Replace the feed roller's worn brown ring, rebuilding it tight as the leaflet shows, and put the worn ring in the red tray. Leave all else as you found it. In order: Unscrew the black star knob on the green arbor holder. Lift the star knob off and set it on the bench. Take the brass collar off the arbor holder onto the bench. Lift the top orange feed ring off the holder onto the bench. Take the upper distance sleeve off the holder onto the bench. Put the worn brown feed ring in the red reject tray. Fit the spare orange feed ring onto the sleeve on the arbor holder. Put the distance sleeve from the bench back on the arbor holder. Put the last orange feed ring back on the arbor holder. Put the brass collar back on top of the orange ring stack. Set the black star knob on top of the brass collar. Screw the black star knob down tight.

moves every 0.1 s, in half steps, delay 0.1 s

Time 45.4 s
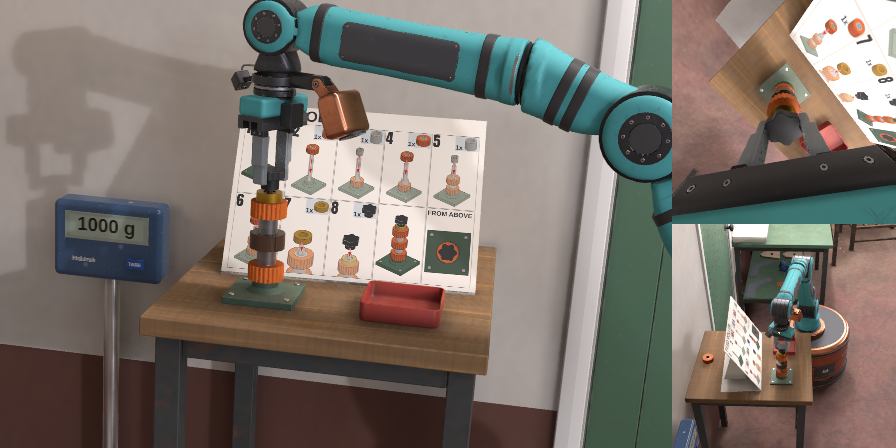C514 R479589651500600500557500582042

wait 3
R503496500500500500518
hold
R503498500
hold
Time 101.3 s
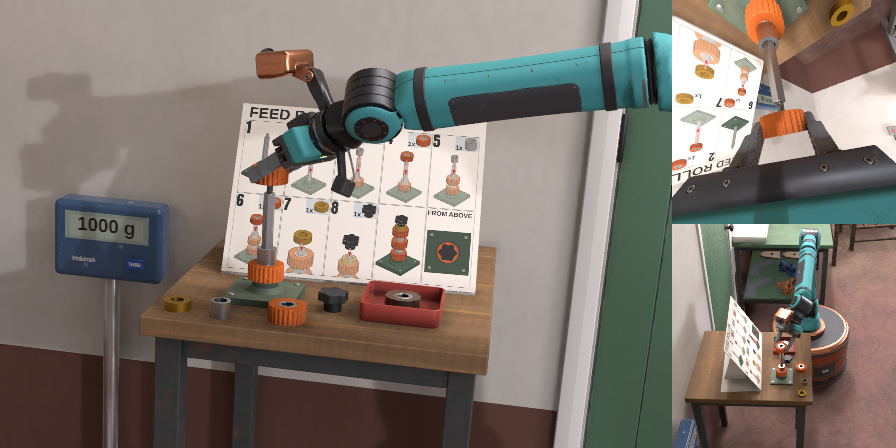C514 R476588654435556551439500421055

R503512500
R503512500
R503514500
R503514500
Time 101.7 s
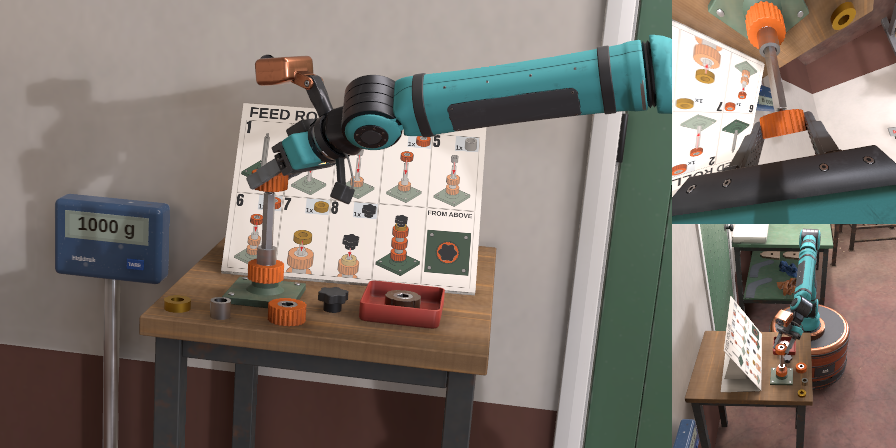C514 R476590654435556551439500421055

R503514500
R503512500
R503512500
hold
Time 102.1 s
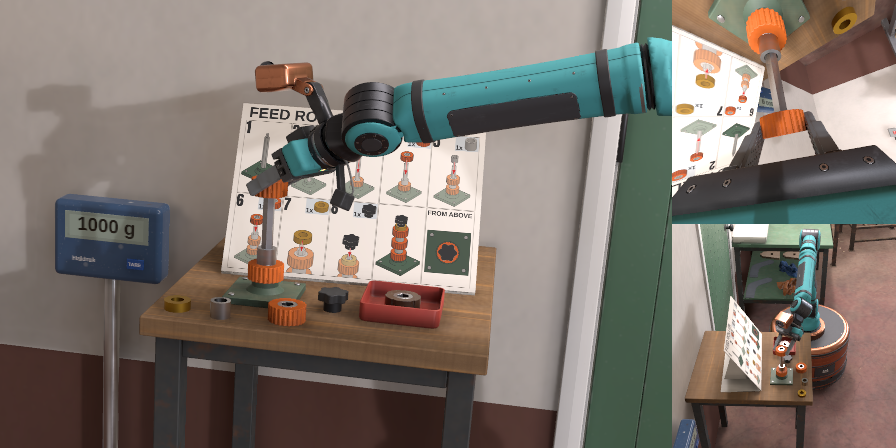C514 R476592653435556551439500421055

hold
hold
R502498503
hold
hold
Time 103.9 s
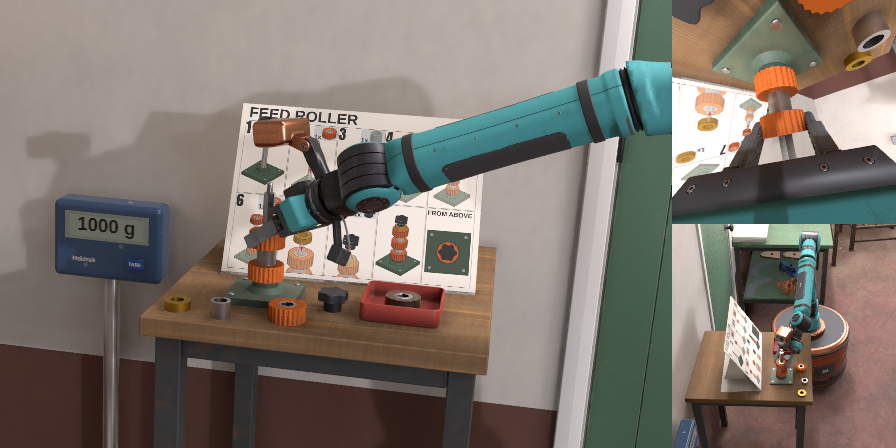C514 R476613653435556551439500421055

hold
hold
R502502503
R502504503
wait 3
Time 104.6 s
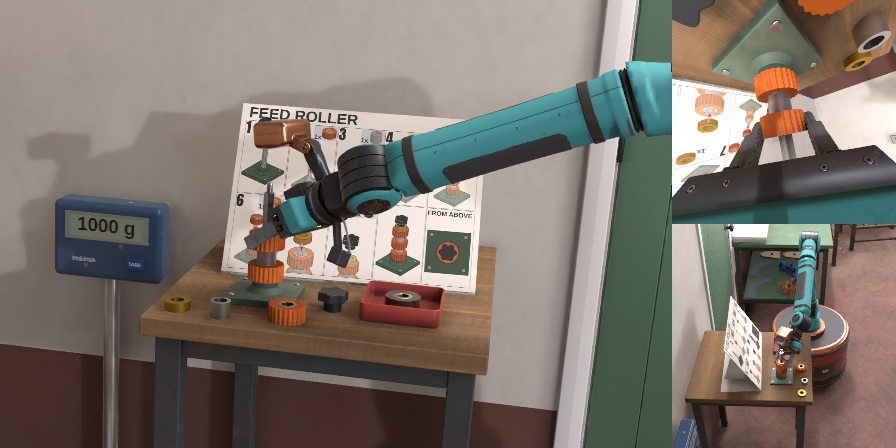C514 R476613653434556551439500421055

R503496500500500500500
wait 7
R503496500500500500515
hold
hold
hold
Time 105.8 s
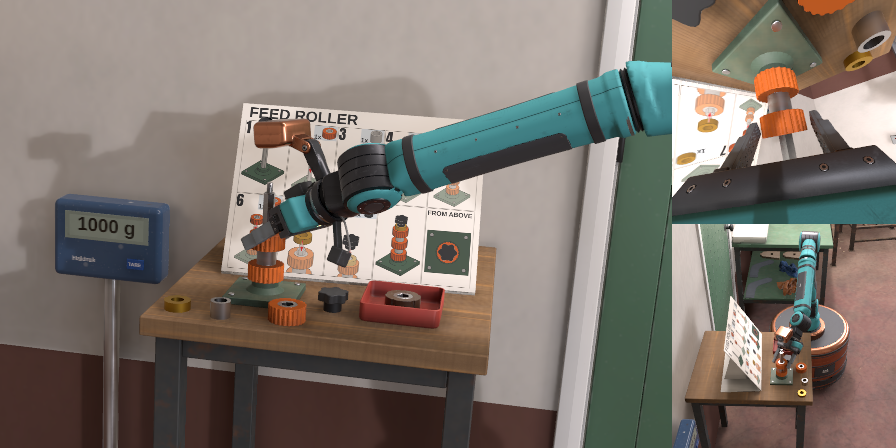C514 R476613653434556551439500421070

R504496499
R512492493
R525482483
R537468469
R545460453500496500500
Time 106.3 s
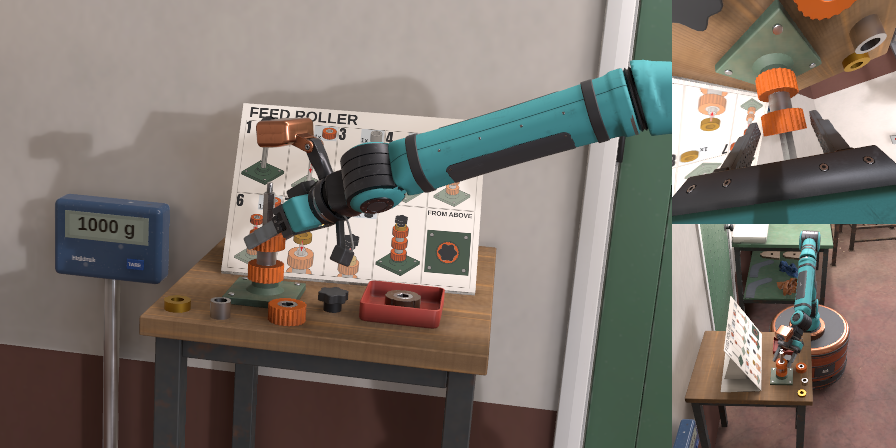C514 R478612652434556551439500421070

R540472431499488498500
R525496411499480498500
R497524395499470498500
R467546391499462498500
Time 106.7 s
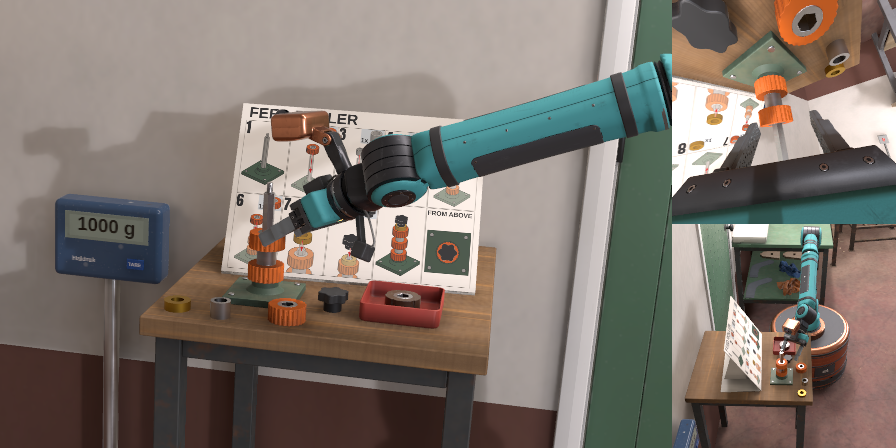C514 R483609642432556547444500417070

R445554400498460497500
R432552419498464497500
R439542441497472499500
R452528462498480501500
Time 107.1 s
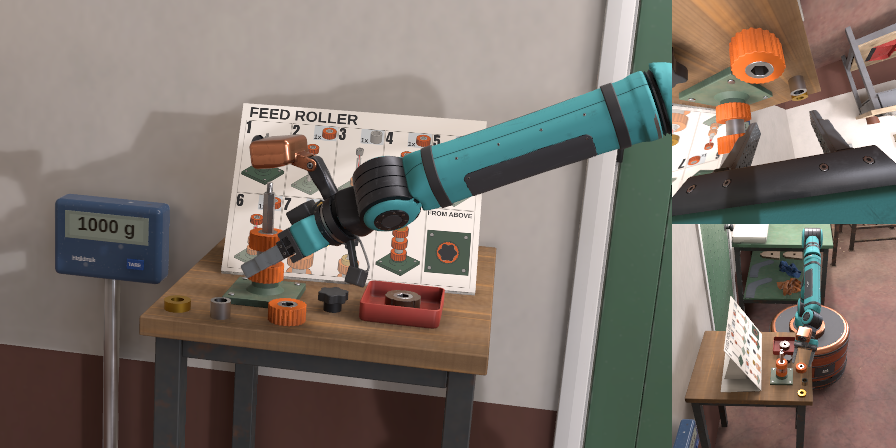C514 R474618626425558531462501407070

hold
R488506492
hold
R500498500500498500500
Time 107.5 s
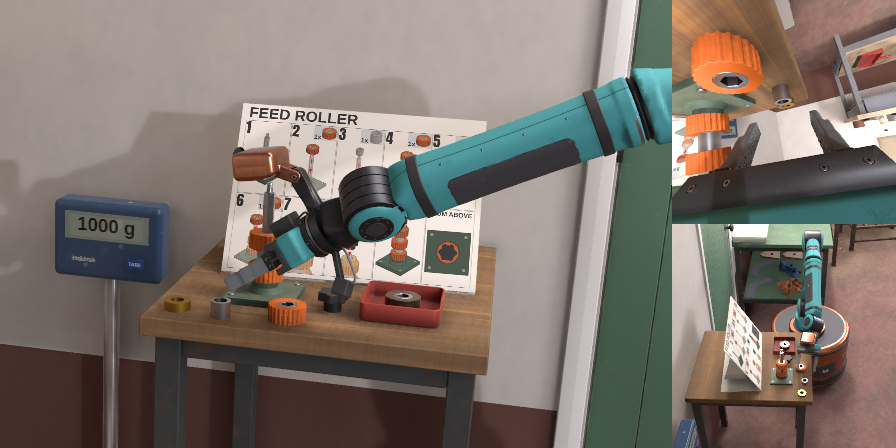C514 R471620623423558527467500406070

hold
hold
hold
hold
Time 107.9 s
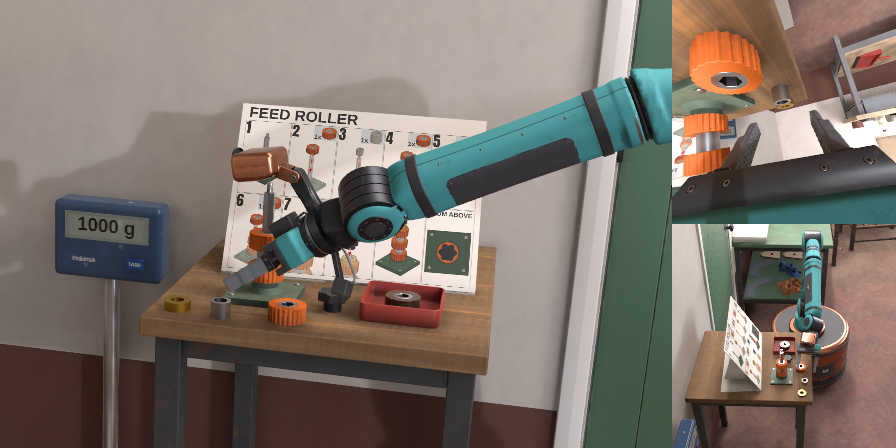C514 R470620623423558527467500405070

R503498501500500500481
R497506503
R489518504
R479532507
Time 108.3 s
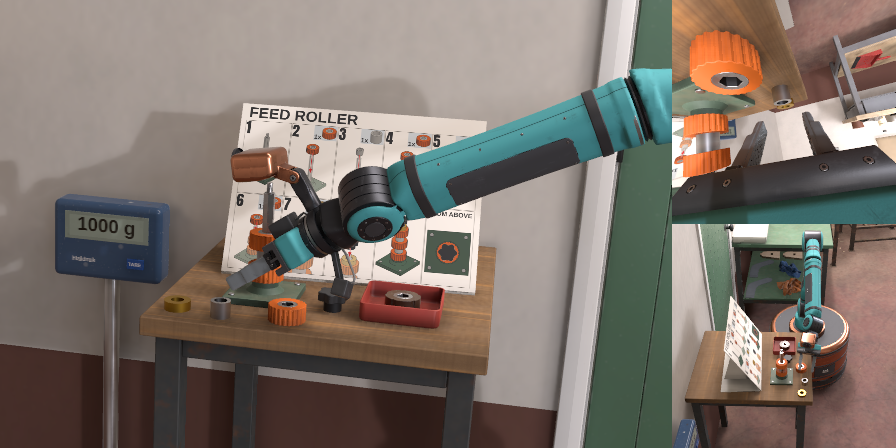C514 R470620624423558527467500405051

R472544510
R466550512
R467550514
R472542510
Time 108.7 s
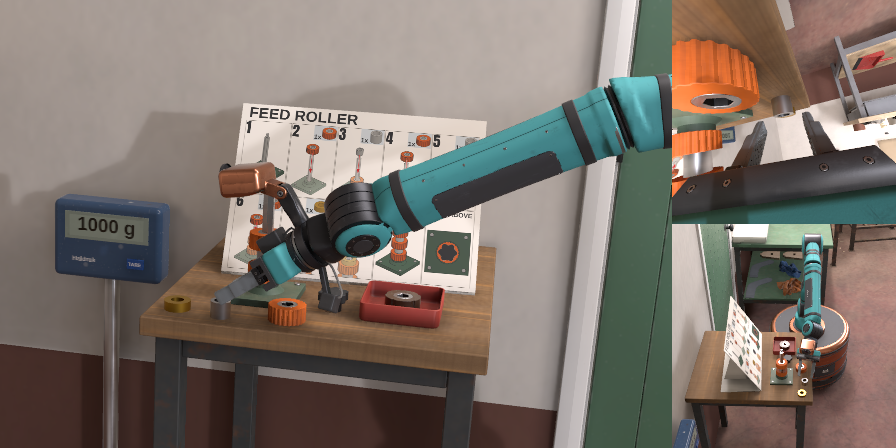C514 R466627625423558527467500405051

R479532507
R489518504
hold
hold
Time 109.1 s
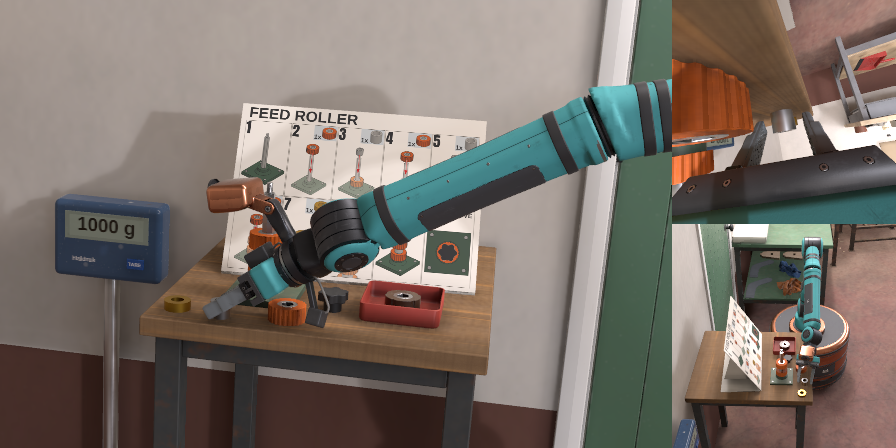C514 R462632626423558527467500405051

hold
hold
R503496501500500500460
R503496501500500500460
R503496501500500500464
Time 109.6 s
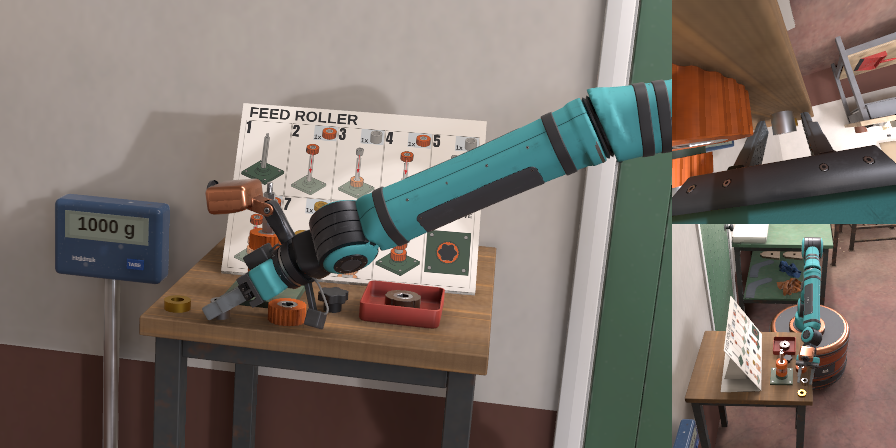C514 R462633626423558527467500405036

R503494501
R502480499
R503458501
R508428504
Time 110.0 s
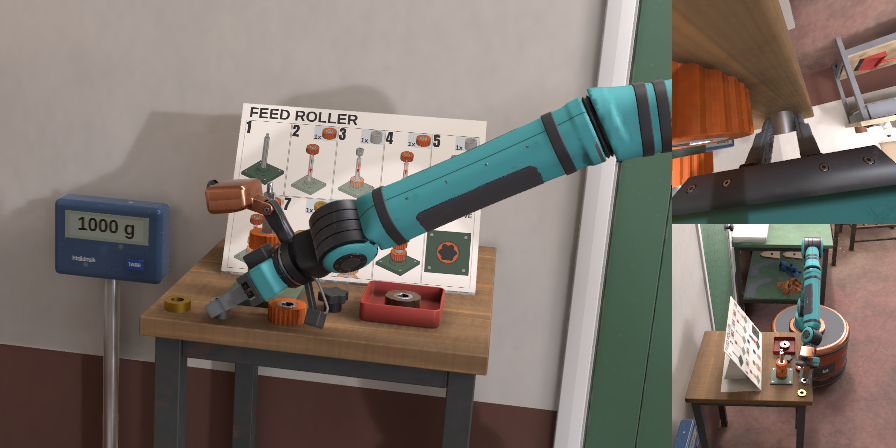C514 R462632626423558527467500405029

R513402506
R521378512
R529364517
R535356528
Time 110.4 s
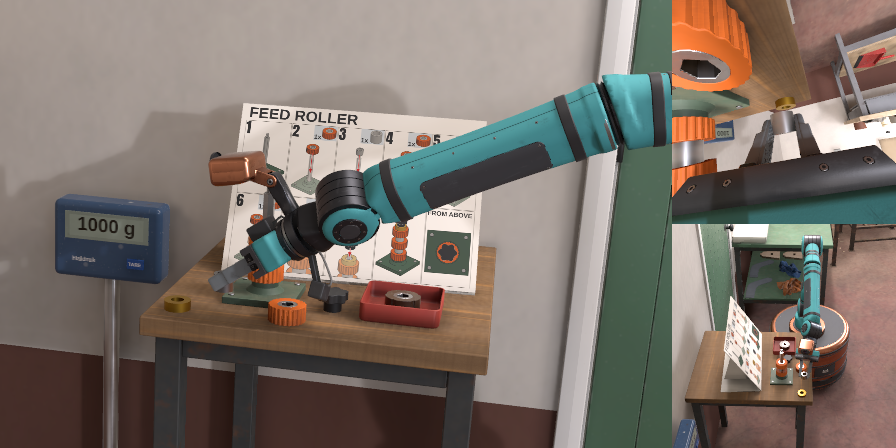C514 R463620627423558527467500405029

R540356537
R542362553
R542372568
R542384585
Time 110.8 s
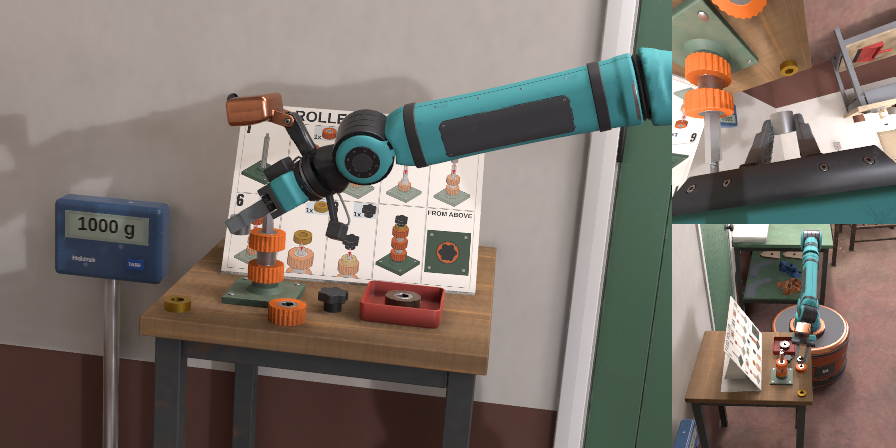C514 R468599632423558527467500405029

R541404594
R536434591
R529464579
R521498556
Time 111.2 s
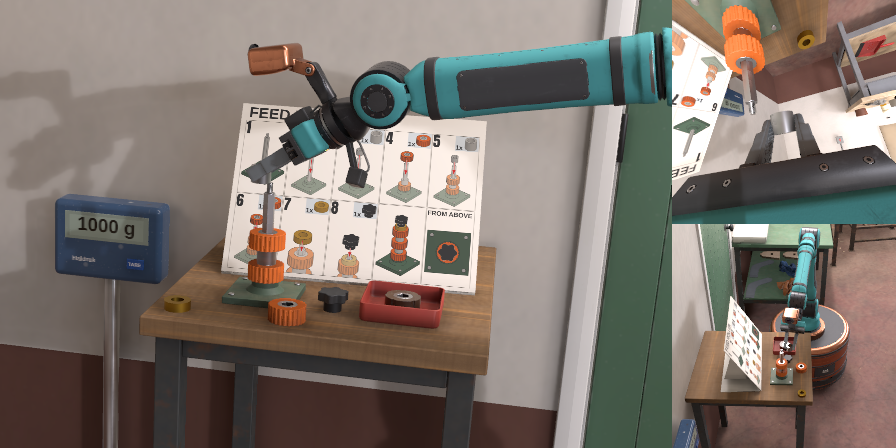C514 R474584645423558526468500405029

R514516533
R508518516
hold
hold
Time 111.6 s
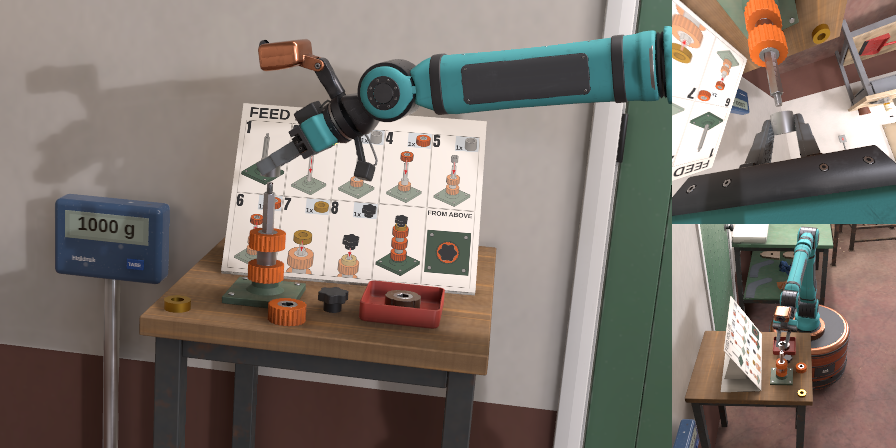C514 R476585652423558526468500405029

hold
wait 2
R502502499
R500506500
R500510500
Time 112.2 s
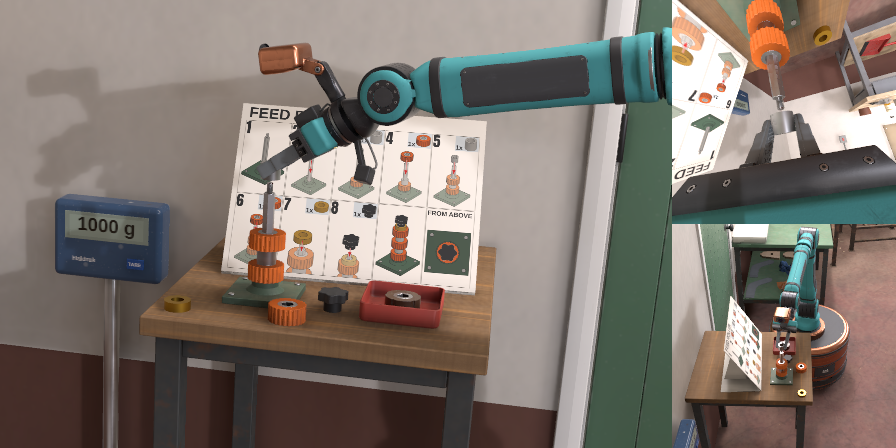C514 R476586652423558527467500405029

R500512500
R502512499
R504512501
R504512501
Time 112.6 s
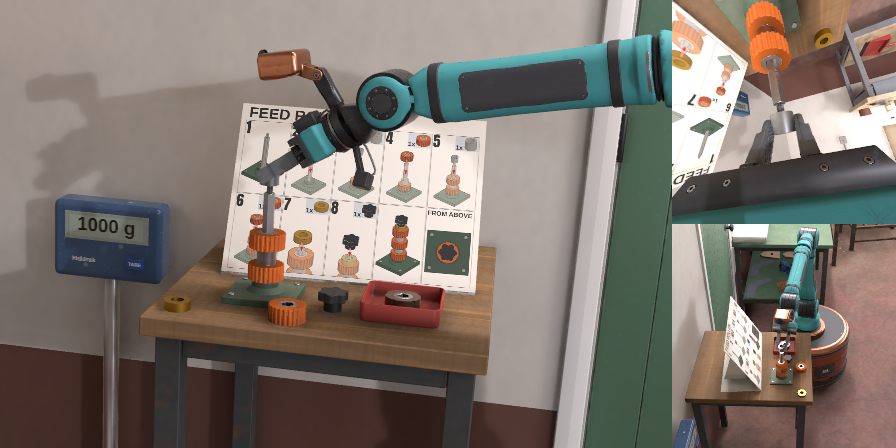C514 R476588652423558527467500405029

R504514501
R502514499
R502514499
R502512499
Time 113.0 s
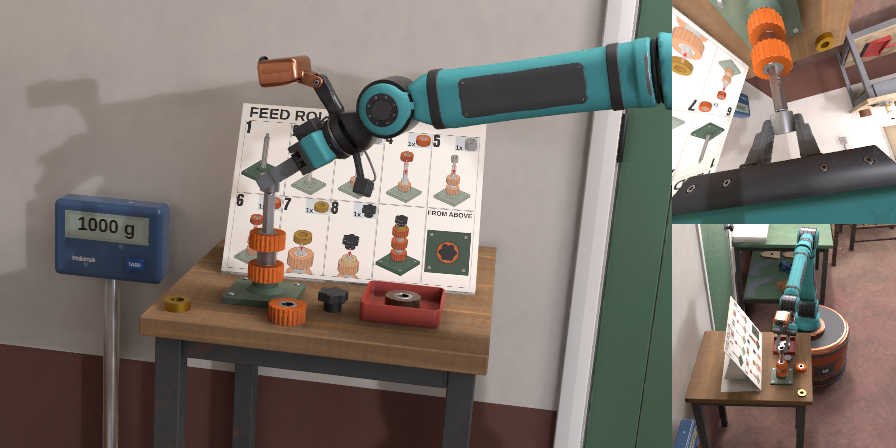C514 R476591653423558527467500405029

R502512499
R502510499
hold
hold
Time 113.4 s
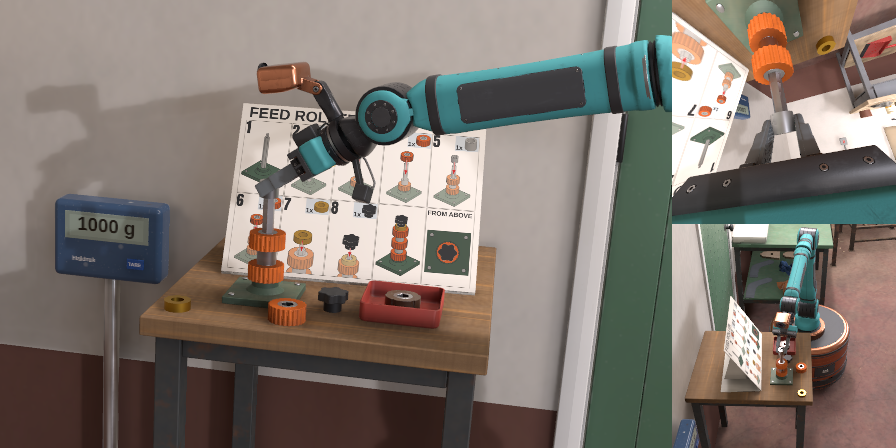C514 R476593652423558527467500405029

hold
hold
R503510501
R503524501
R503544501
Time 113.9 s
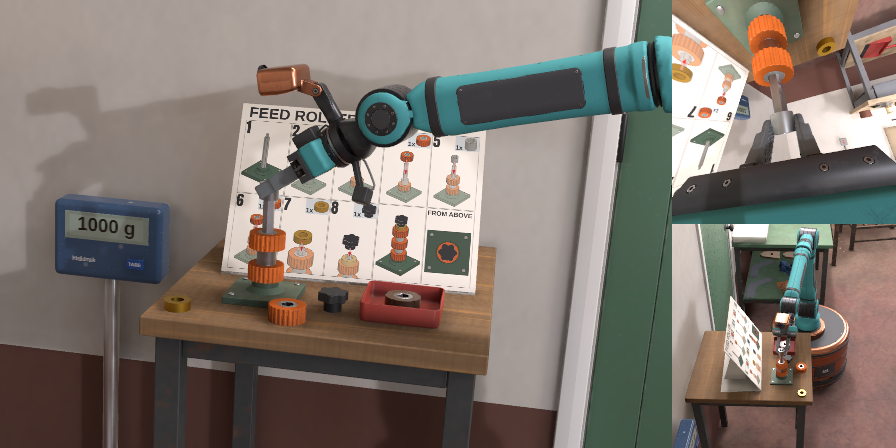C514 R476594652423558527467500405029

R503554501
R502556499
R502548499
R502538499
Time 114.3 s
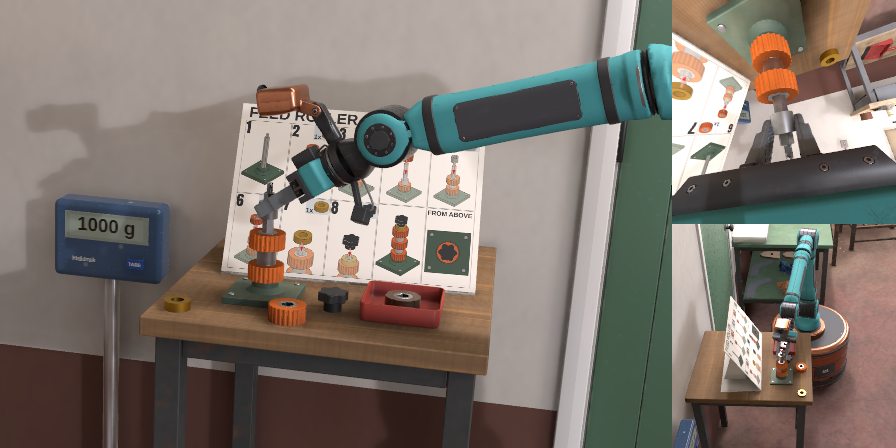C514 R476602652423558527467500405029

R502524499
R503514501
hold
hold
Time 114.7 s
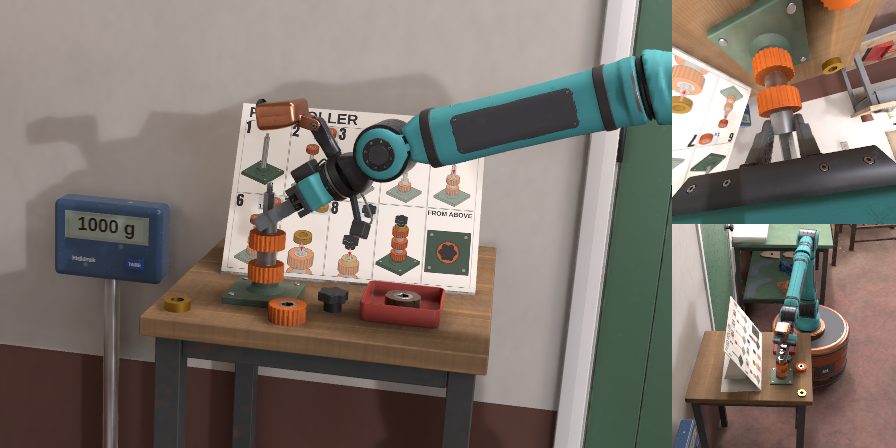C514 R476606652423558527468500405029

hold
R502498499500500500540
R502498499500500500540
R502498499500500500540
R502496499500500500519
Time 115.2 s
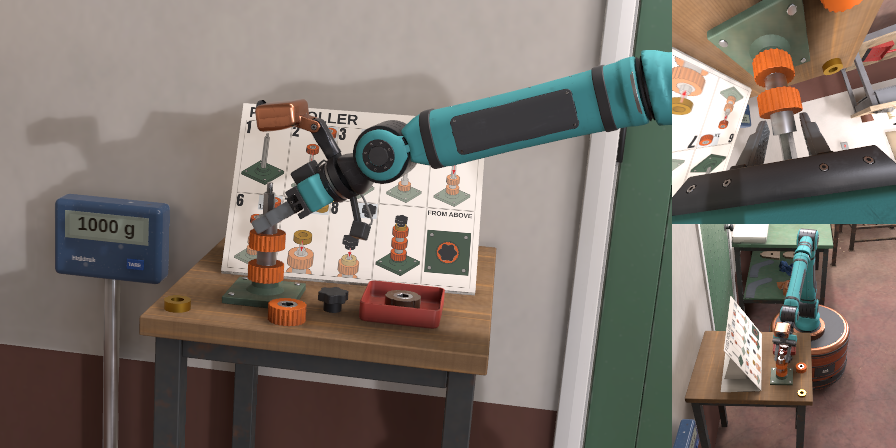C514 R476607653423558527468500405054

hold
hold
R504496501
R514486497
R526476491
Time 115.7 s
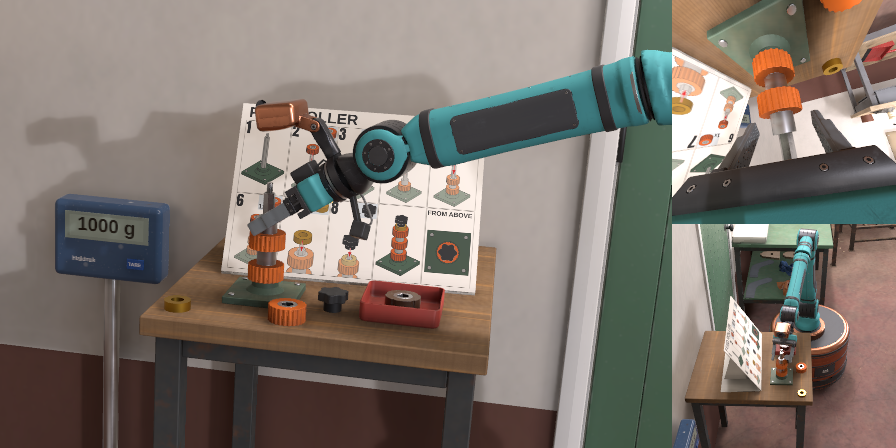C514 R476606652423558527468500405073

R543462483499502503500
R555456475498506501500
R553466465500512500500
R543484455500520500500
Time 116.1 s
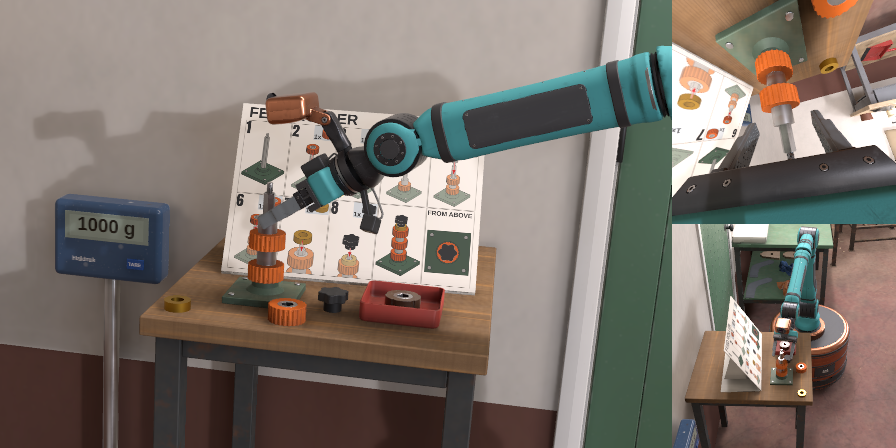C514 R481602651423558527467500406073

R532504448500528500500
R523516444500534500500
R519524439500536500500
R518528433500540500500
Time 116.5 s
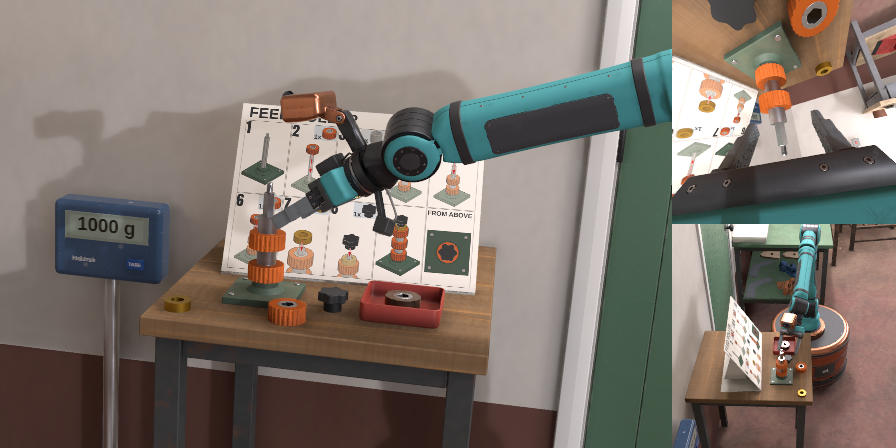C514 R487602643427558536456500410073

R518532430501544502500
R520534426501548502500
R520534425501548502500
R521532427501546502500
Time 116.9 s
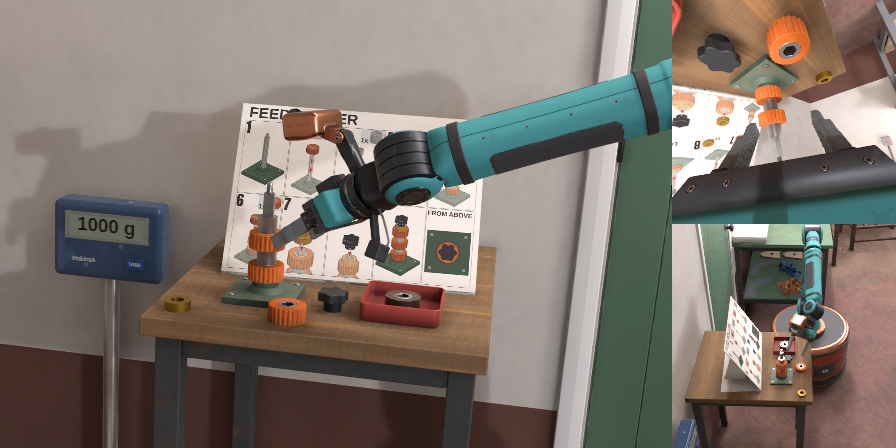C514 R489607633437558551437500422073

R521530434500542500500
R516524449500532500500
R512516465500522500500
R508508481
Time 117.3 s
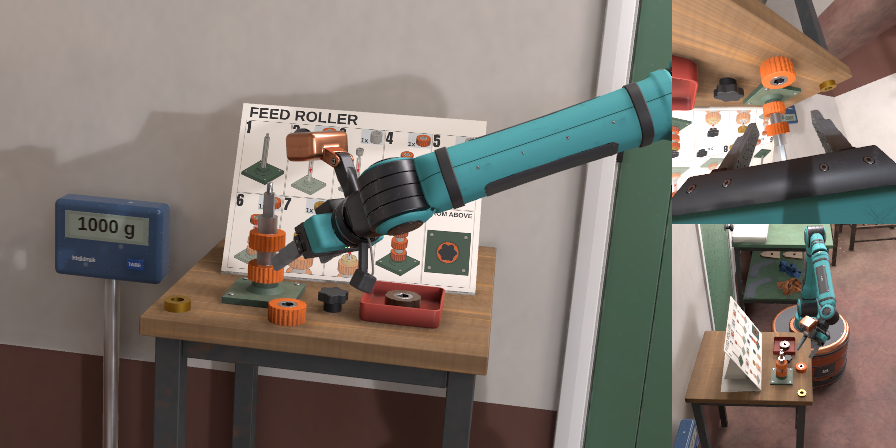C514 R492612622449558564421499438073

R506502489501506498500
hold
R503498500
hold
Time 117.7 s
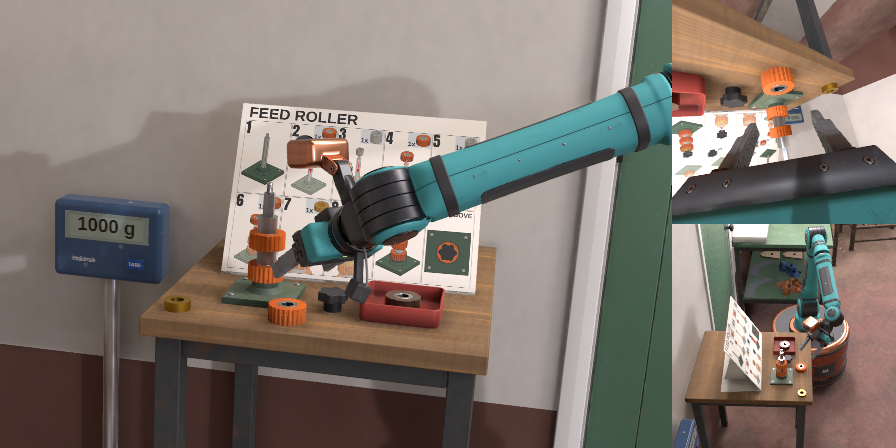C514 R493614620453558567418500443073

hold
R497512508
R492530514
R487550522
R485564528
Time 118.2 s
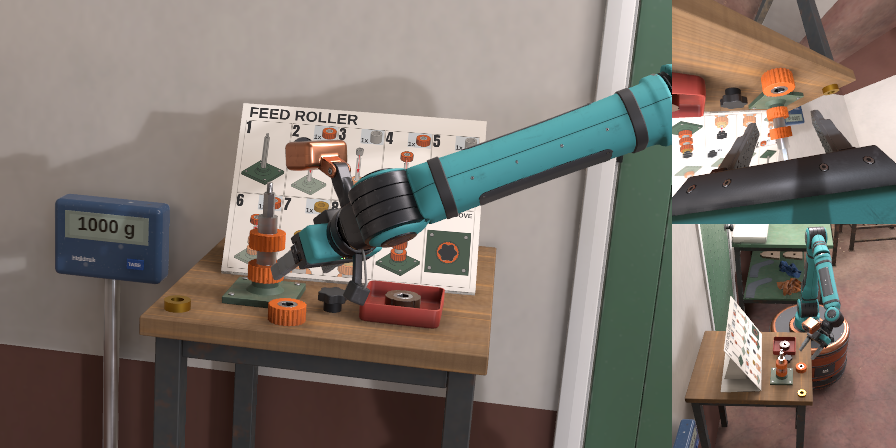C514 R492615620453558567418500443073

R484570530499500502500
R484574530
R486566527
R488550521
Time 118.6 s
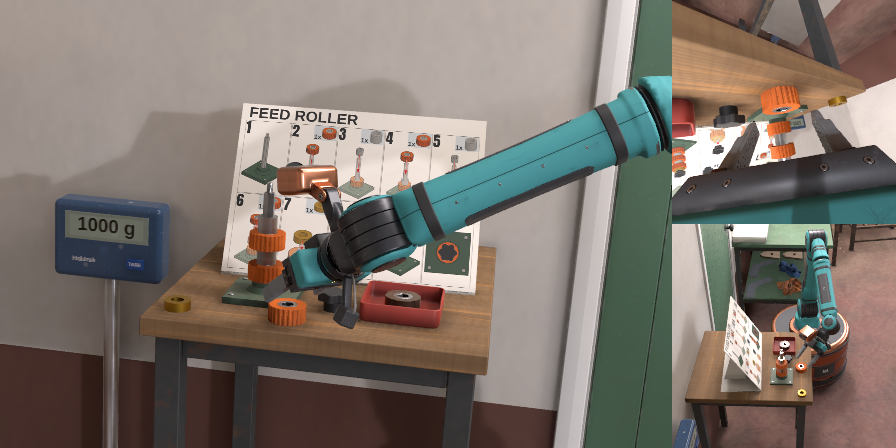C514 R489626625453558567418500443073

R494530515
hold
hold
hold
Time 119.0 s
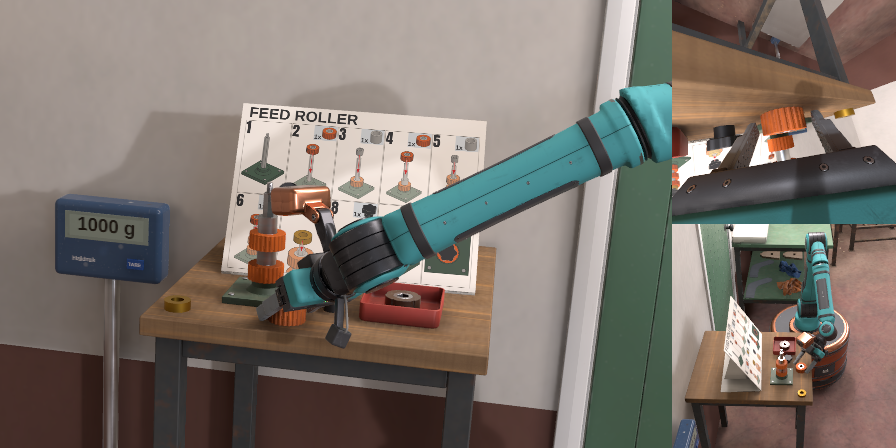C514 R487633628453558567418500443073

hold
R502498501500500500460
R502498501500500500460
R503496500500500500460
R503494500500500500490
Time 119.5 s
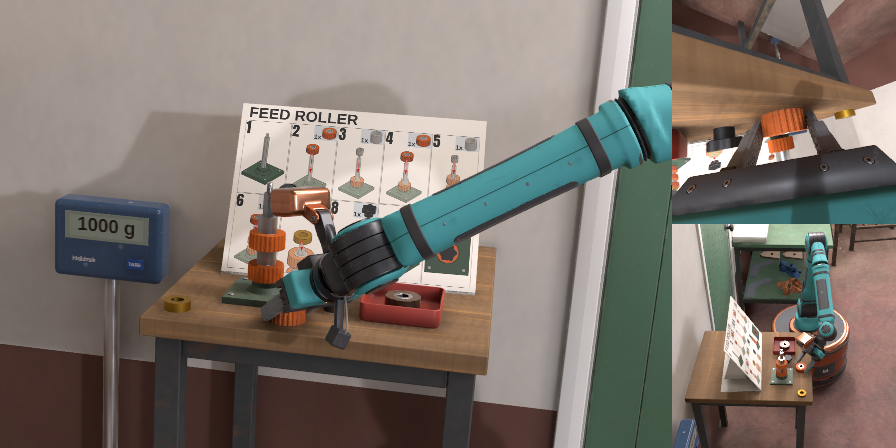C514 R487633628453558567418500443055

R503478500500500500490
R502458501500500500490
R499426504500494500500
R498400510500488500500
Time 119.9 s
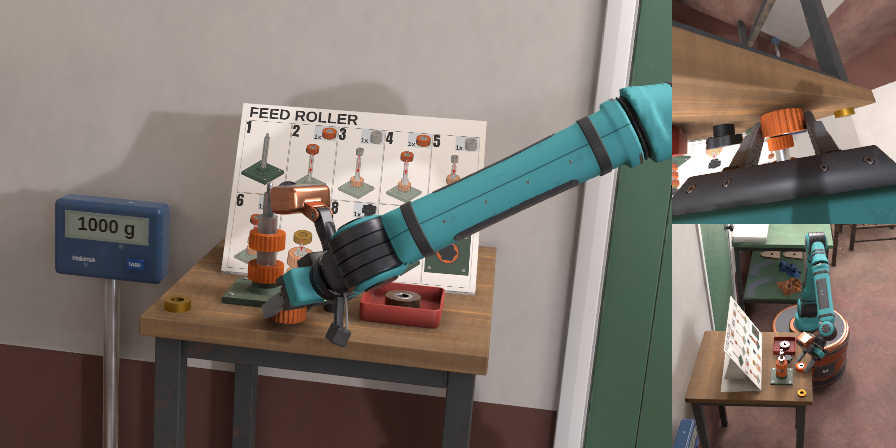C514 R487631628453558567418500443055

R495378518500476500500
R491364526499468502500
R487354533500460503500
R485354540500454503500
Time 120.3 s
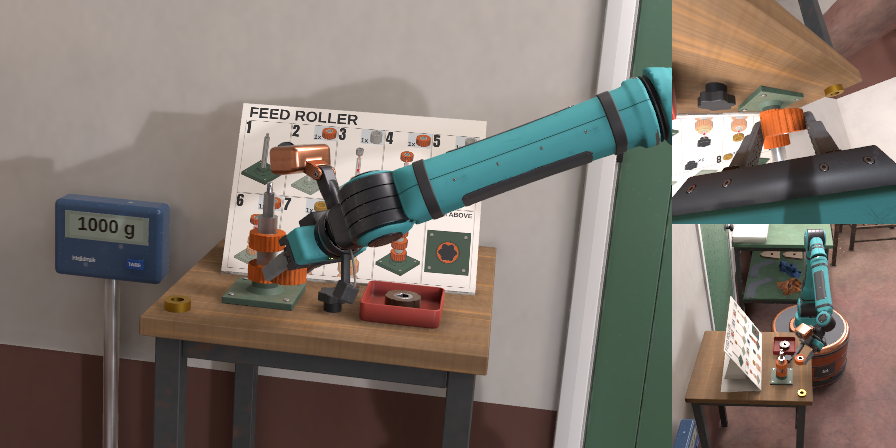C514 R486615629448558562424500435055

R480356547501452501500
R477362557501450501500
R472380570500452503500
R468400579500454503500
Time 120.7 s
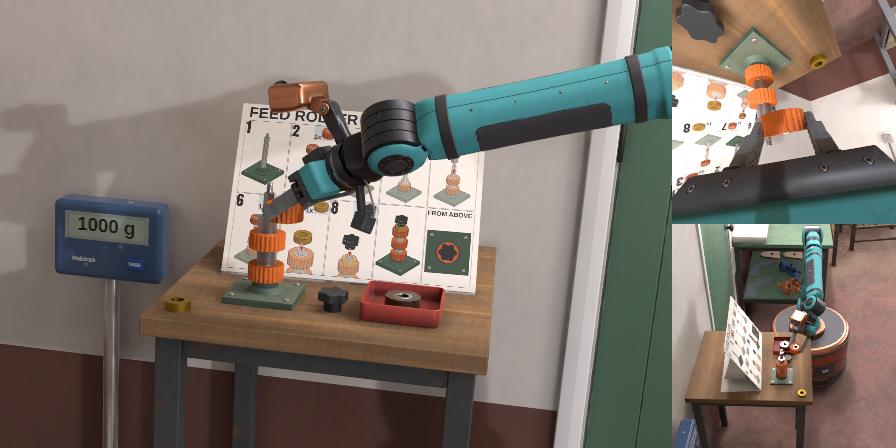C514 R483594636435559547442500419055

R468432581500460504500
R471466577502468504500
R477496559502476504500
R488514538
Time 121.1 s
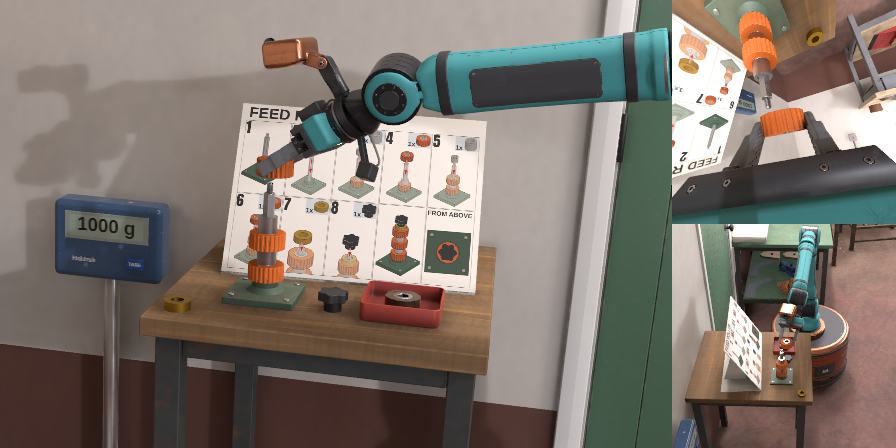C514 R478583648425559531461500408055

R495518519
hold
R501506502
hold
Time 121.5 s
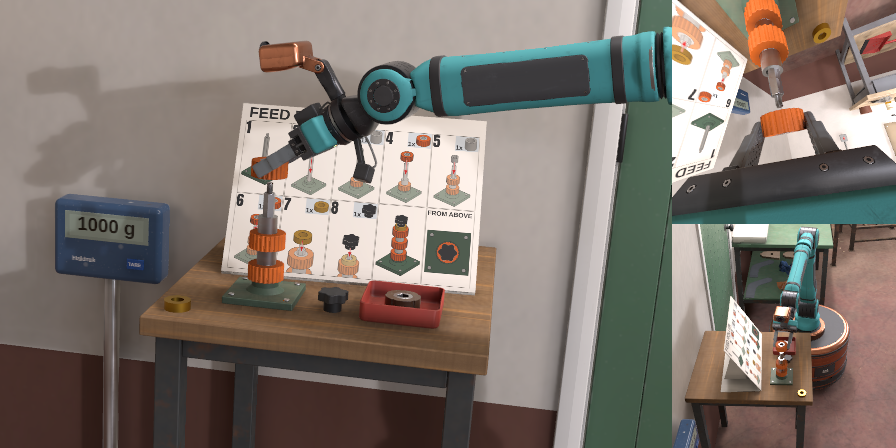C514 R476585652423558527467500406055

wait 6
R502496499
hold
hold
hold
R502502499
R503506501
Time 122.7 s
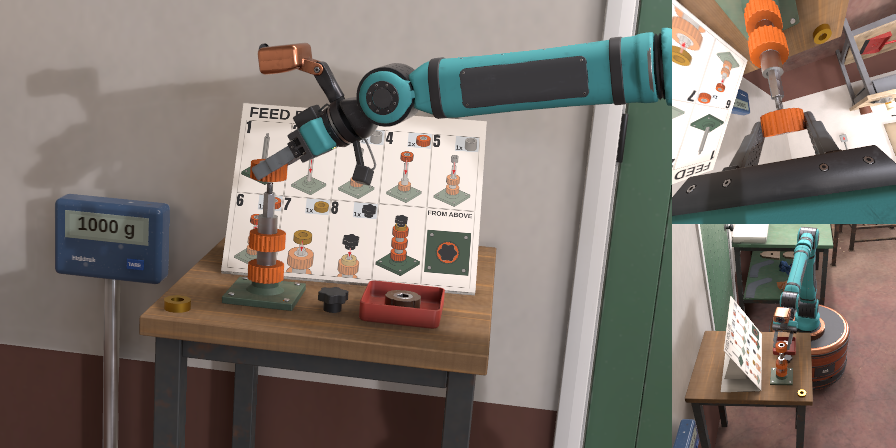C514 R476585652423558527467500406055

R503510501
R503512501
R503512501
R502512499
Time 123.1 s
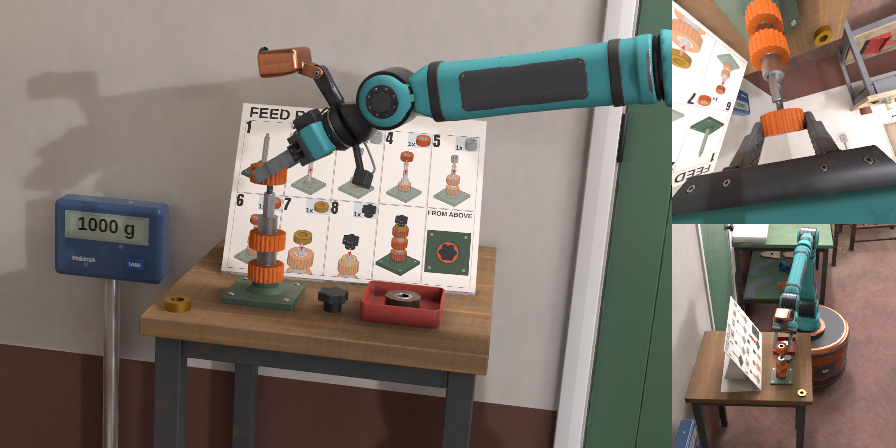C514 R476587653423558527467500406055

R504512499
R504514499
R504514499
R503512501
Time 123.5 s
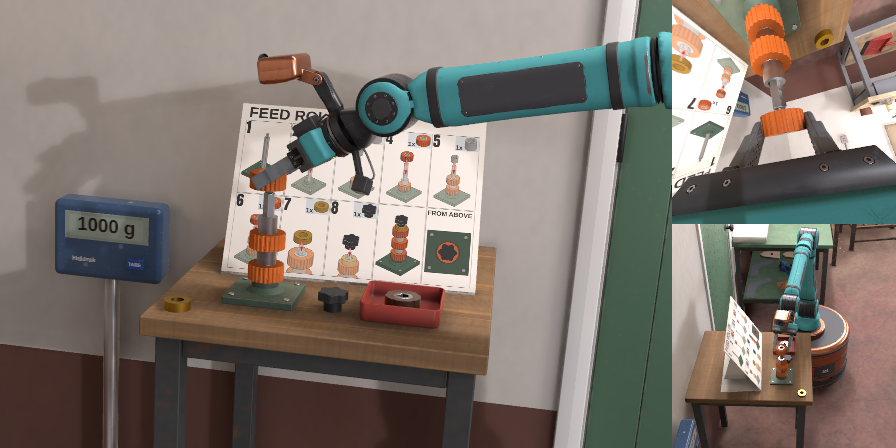C514 R476590652423558527467500406055

R503512501
R503512501
R502512499
R500510500
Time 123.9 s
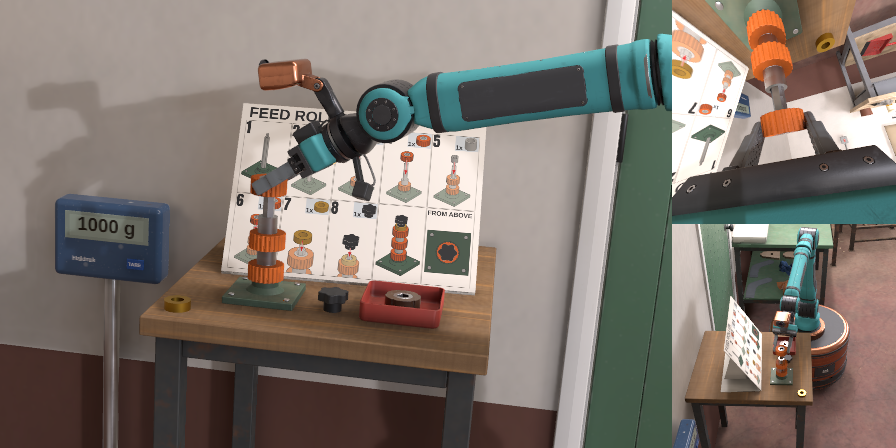C514 R476592652423558527467500406055

hold
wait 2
R498496501
R498492501500498500500
R498488501500494500500
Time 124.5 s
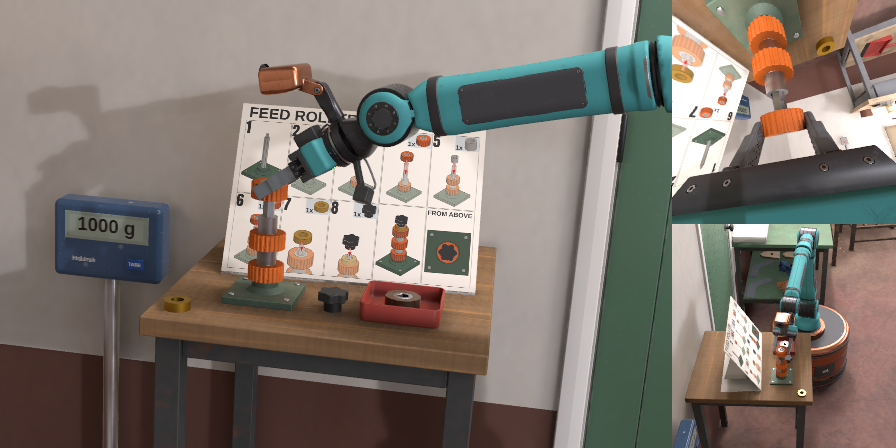C514 R477593652423558527467500406055

R498484501501490502500
R498484501501488502500
R498488501501486502500
R498496501
